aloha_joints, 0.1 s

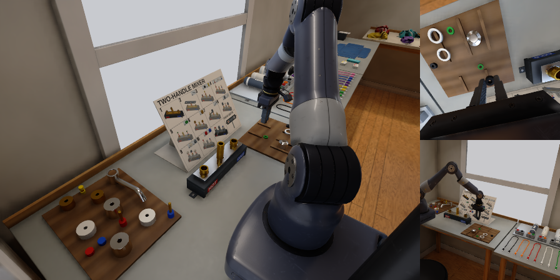R joints 57 55 72 0 53 -58, 348 -450 127, 0 -1 -100, 0 100 -1, 20. Torso joints 584. Base. Camera 56 388 655, 45 -65 -61, -81 -59 3
[1.001, 0.952, 1.257, -0.002, 0.925, -1.004, 0.18, 0.584, 0.000, 0.000, 0.000]

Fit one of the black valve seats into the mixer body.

[0.934, 0.848, 1.414, 0.001, 0.876, -0.938, 0.09, 0.584, 0.000, 0.000, 0.000]
